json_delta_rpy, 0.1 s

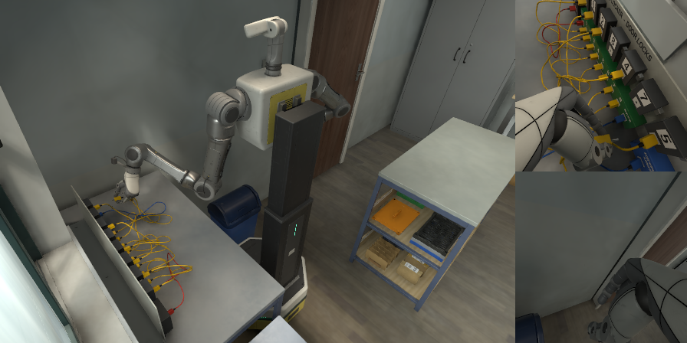R 328 -322 128, 13 11 -99, 64 -77 0, 17, tips 15 27 134, 16 75 135, 7 46 80, -11 44 71. L 373 612 166, 52 47 -71, 83 -9 55, 3, tips 16 -37 133, 17 -64 135, 7 -49 68, -11 -46 60. Base. Camera -790 914 1146, 56 -57 -61, -69 -72 4

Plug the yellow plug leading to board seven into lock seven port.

{"left": {"position": {"x": -13.9, "y": 9.6, "z": 0.2}, "rotation": {"roll": -0.5, "pitch": -2.4, "yaw": 2.7}, "grip": 0.00}}
